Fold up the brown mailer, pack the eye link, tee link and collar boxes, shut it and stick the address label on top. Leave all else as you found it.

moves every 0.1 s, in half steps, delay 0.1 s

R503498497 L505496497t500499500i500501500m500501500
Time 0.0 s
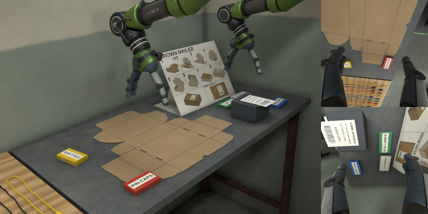C522 R587600587500600500426500567126t500425646i512574647m488574647e630514540 L489591495500600500574500433126t500575645i512426647m488426647e539501458

R494516483503484503500 L512514499506516501500t500491500i500509500m500509500
R482542459506462509500 L521544503517538502500t500488500i500512500m500512500
R473556439507440513500 L534568504527560502500t500489500i500511500m500511500
R474552428507428513500 L544576504529570501500t500489500i500511500m500511500
R480536425506424509500 L556570501529574501500t500489500i500511500m500511500
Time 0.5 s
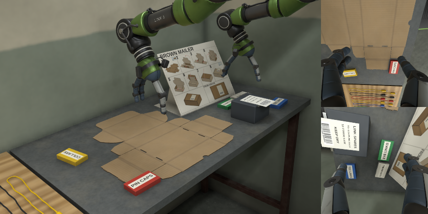C522 R583608580494600502410494543126t500425646i512574647m488574647e631519532 L493601496501599512553510415104t500561646i512440647m488440647e546509454

R487522423507422504500 L564562501528576504500t500489500i500511500m500511500
R492508417506422501500 L570552500528576504500t500489500i500511500m500511500
R496498408507422496500 L572544499526576504500t500489500i500511500m500511500
R500492397507424494500 L571540497524576505500t500489500i500511500m500511500
R503488386509424494500 L569538496524576506500t500489500i500511500m500511500
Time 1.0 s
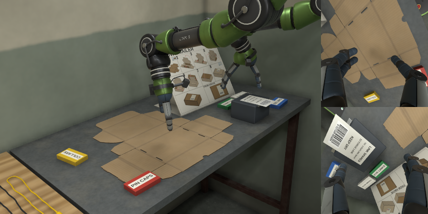C522 R581610561492600503401493486126t500425646i512574647m488574647e639529514 L507613497511595528500528404071t500544646i512457647m488457647e562524444

R507486375509424494500 L565538497525576508500t500489500i500512500m500512500
R507484369509424494500 L563538497523576511500t500499500i500501500m500501500
R506484371509426496500 L561540496521574511500t500489498i500508499m500508499
R504482382508432498500 L560544492522572513500t500495500i500505500m500505500
R504486413504448499500 L546538493517556512500t500489498i500509499m500509499
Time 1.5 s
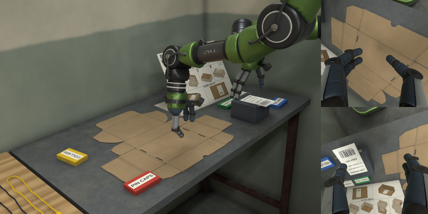C522 R582607532494600506426500433126t500425646i512574647m488574647e654536499 L522622496523591534444541429045t500531645i512469647m488469647e575532434

R502490450 L527522493t500479494i500518496m500518496
L510506500505512503500t500501500i500501500m500501500
R500500498500498500500 Li500496501m500496501
L502500500
hold
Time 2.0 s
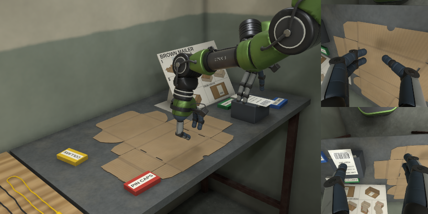C522 R582606529494600506432500427126t500425646i512574647m488574647e657536497 L524624496524590535436542436040t500529645i512472646m488472646e579533432

hold
hold
R503498497
R505498497 L503498497
hold
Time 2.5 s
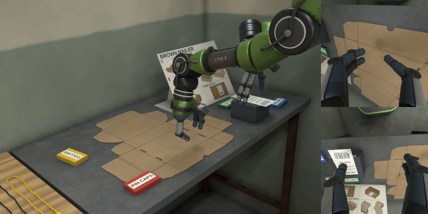C522 R582606528494600506432500427126t500425646i512574647m488574647e658536497 L524624496524590535436542436043t500531645i512471647m488471647e579533431

hold
hold
B501501500
B505505499
L502498500 B512514498
B521523496
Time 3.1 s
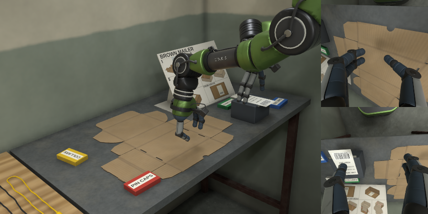C522 R581606528493600506432500427126t500425646i512574647m488574647e655536496 L522624496524591535436542436043t500531645i512471647m488471647e576533431

B530532494
B537539493
B542546493
B545549492
B547550492
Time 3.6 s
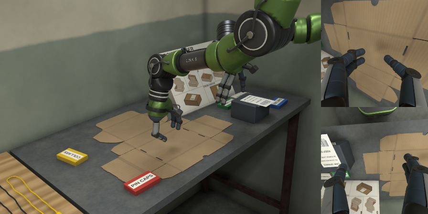C522 R557606528494600506430500428126t500425646i512574647m488574647e628536494 L498624496525590535435542437043t500531645i512471647m488471647e548533431

B546549491
B544547492
B540542492
B534536494
B527529495
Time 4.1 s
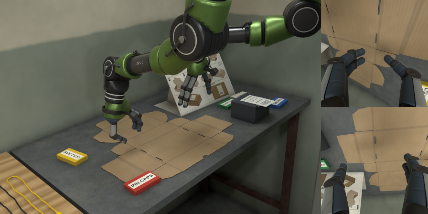C522 R526606528494600507428501430126t500425646i512574647m488574647e599536492 L467624498527590534433543439043t500531645i512471647m488471647e517534431

B519521497
B511512498
hold
hold
hold
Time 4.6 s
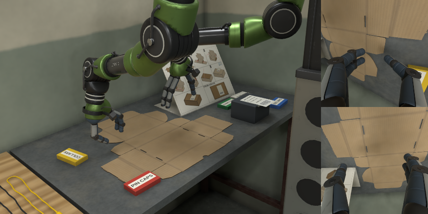C522 R517606528494600507428500431126t500425646i512574647m488574647e592536492 L457624499527590534433542440043t500531645i512471647m488471647e509534431

hold
hold
hold
hold
hold
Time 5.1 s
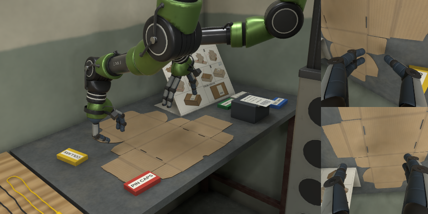C522 R517606528494600506428500431126t500425646i512574647m488574647e591536492 L457624499527590534433542439043t500531645i512471647m488471647e508533431

hold
hold
hold
hold
R500536500 L503532503
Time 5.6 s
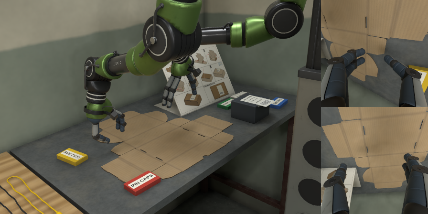C522 R518606528494600507428500431126t500425646i512574647m488574647e591536492 L458624499526590534433542440043t500531645i512471647m488471647e508534431

R502572501 L503558505
R504604501 L505558505
R504608501
R502598501
R504582501
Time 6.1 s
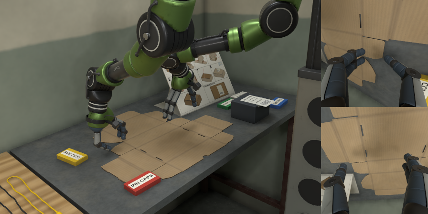C522 R518623528495600506428500431126t500425646i512574647m488574647e585535493 L458633500527590534433542439043t500531645i512471647m488471647e505532435

R502550500
R504524499
hold
hold
hold
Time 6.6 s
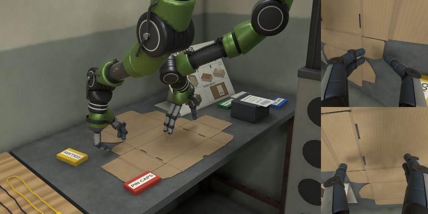C522 R518632529494600507428500431126t500425646i512574647m488574647e582534494 L458633500527590534433542440043t500531645i512471647m488471647e505532435

hold
hold
hold
R500500500
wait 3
R502516501
R502534501 L502502500
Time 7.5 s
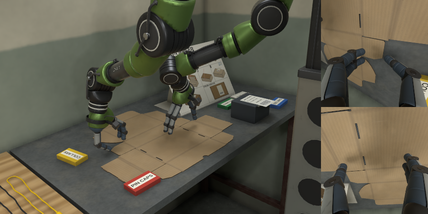C522 R518632529494600507428500431126t500425646i512574647m488574647e581534494 L458633500527590534433542439043t500531645i512471647m488471647e505532435

R504544501 L505516505
R502540501 L511528512
R502534501 L516526515
R500528500 L518514516
R504522499 L518506514
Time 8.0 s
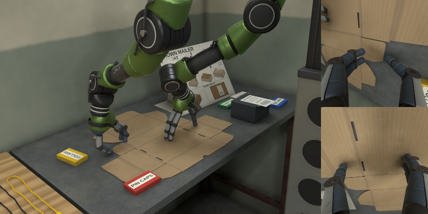C522 R518639529494600506428500431126t500425645i512575646m488574647e576532496 L459636502526590534432542440043t500530645i512471647m488471647e503530439

R503520497 L517502512t500501501
L513488511503500497500t500501501
Ri500498501 L513472509506502492500t500499501
Rt500502501 L515454513508502490500
L518444516508502490500t500493500
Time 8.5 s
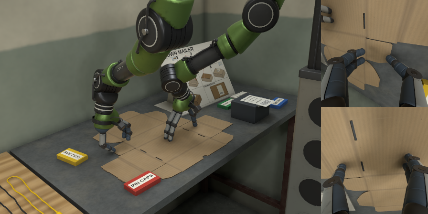C522 R518639529493600505428499431126t500423645i512575646m488574647e576532496 L462634504527590535433544440050t500537646i512471647m488471647e505531437

Rt500503501 L527442524508500492500t500491499
L534448531508500492500t500488498
Rt500504502 L542458539t500485498
Ri500499501 L548470544t500482498
L553486549t500482498
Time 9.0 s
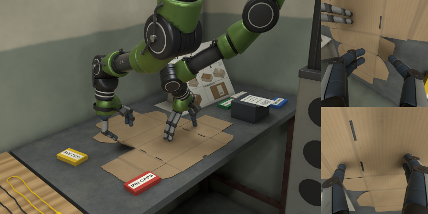C522 R518639529493600505428498431126t500423644i512574646m488574647e575532497 L466621508530588537434547442051t500539646i512471647m488471647e510533434

Rt500505502 L555502550506502492500t500485498
Rt500505502i500499501 L550510544508502490500t500496500
Rt500505502 L541512535509500487500t500502502
Ri500497502 L532512529511500487500t500506502
L526516523513500487500t500507502
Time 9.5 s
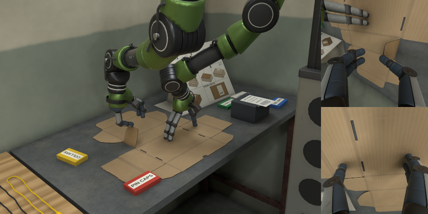C522 R518639529494600505428499431126t500425645i512576646m488575646e575532496 L477621517534585541436553444033t500520644i512471647m488471647e511533437

Ri500496502 L521520520513502487500t500509502
Rt500505502 L516524517511502487500t500510502
L514528515510502489500t500511502
Ri500495501 L513530513506500492500t500511502
Ri500495502 L513534511t500507501
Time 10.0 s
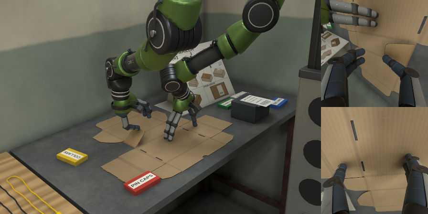C522 R518639529493600505428499431126t500425645i512575646m488575646e575532496 L481625521542578547440563450043t500531646i512471647m488471647e508531440

Rt500505503 L511528510t500504500
L506494507
Ri500495502 L501452504t500500499
L500420502t500499500
Rt500506502i500494502 L505416495500496498500t500498500
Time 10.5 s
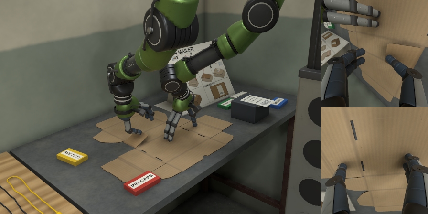C522 R518639529494600505428499431126t500424646i512575646m488574646e575532496 L483625523543577548441564450047t500535646i512471647m488471647e510532439

L521452468495476495500t500497500
L539498441489454490500
Ri500494503 L554532419487436487500t500498500
L558542416487428487500
Ri500493503 L558538418487424489500
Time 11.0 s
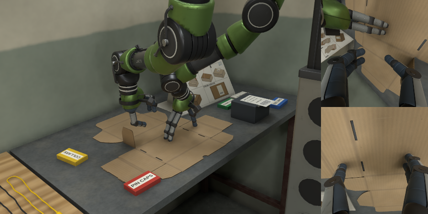C522 R518639529494600505428499431126t500424645i512575646m488574646e575532496 L489619514533578554460563433044t500532646i512471647m488471647e520536423

Rt500506502 L557534420487424489500
L556526418487424491500
Rt500507502i500493503 L558522416487424491500
L562516415486424493500
Ri500492503 L566514414484424492500
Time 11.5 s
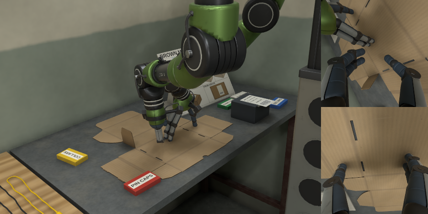C522 R518639529493600505428499431126t500424645i512575646m488574646e575532496 L501626496506581558508557418044t500532646i512471647m488471647e530537404

Rt500507503 L570516413484424494500
L571520413482426494500
Ri500491503 L569526418482430494500
L561528428482440494500
L540522451486460495500
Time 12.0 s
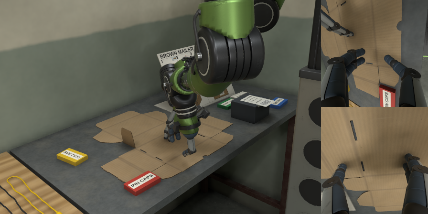C522 R518639529493600505428499431126t500424645i512575646m488574646e575532496 L516630478481588543553546429044t500532646i512471647m488471647e530535389

Rt500508504i500491504
L505504495
L500502500
Ri500490504
Rt500508503
hold
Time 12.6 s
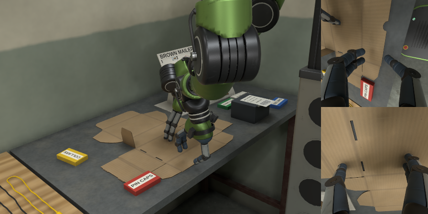C522 R518639529493600506428499431126t500424646i512575647m488574646e575532496 L520632473478590537562542434044t500532646i512471647m488471647e529535388

L497502505
L496502507
Rt500508503
Ri500489503
hold
Rt500509503
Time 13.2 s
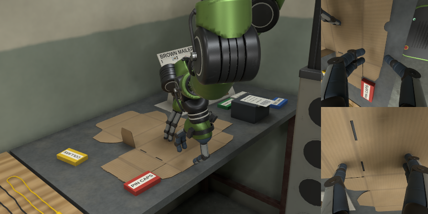C522 R518639529493600506428499431126t500424645i512575646m488574646e575532496 L519632473478590537562542434044t500532646i512471647m488471647e529535389

Rt500509503i500489504
L499506502
L493522506
Ri500488504 L488534511
Ri500488505 L485530514
L484516518
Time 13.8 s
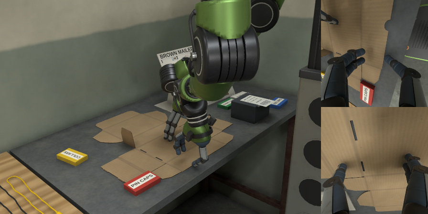C522 R518639529493600506428499431126t500425645i512575646m488574646e575532496 L518636475478590537562542434043t500530645i512471647m488471647e529535392

Ri500487505 L483508516t500501500
L483500516500500502500
L485484516505500505500
L485466516508500508500
L484450518511500510500
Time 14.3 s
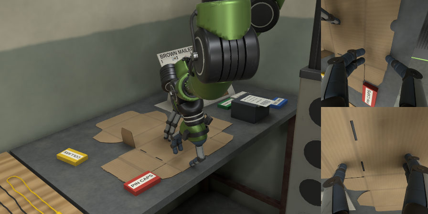C522 R518639529493600506428499431126t500425645i512575646m488574646e575532496 L516634477477590537562543435049t500537646i512471647m488471647e529536393

Rt500509504i500486505 L482446521510500508500t500494500
L488462517t500493500
L494482508503500503500t500498500
hold
Rt500510503i500486504
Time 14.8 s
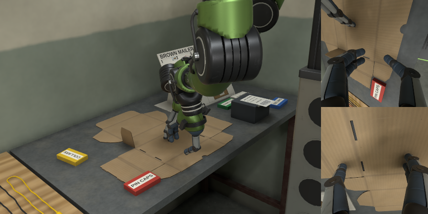C522 R517639529493600506427499431126t500424646i512575647m488574646e575532496 L513627479473587541560548437043t500531646i512471647m488471647e530535390

hold
L503506497498500499500
Rt500510504i500485505 L517520486495500495500
L527538477492502494500
L527552477492502492500
L519554485
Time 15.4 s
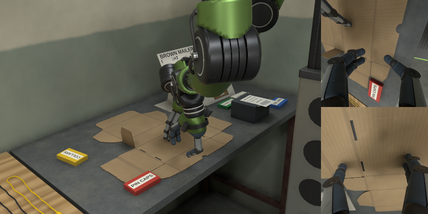C522 R517639529493600506427499431126t500424645i512575646m488574646e575532496 L516631477475589539561545435043t500531646i512471647m488471647e529535390

Ri500484505 L506540499
L496520507498500499500
L491508513
L489506513
Rt500511504 L489504513t500503501
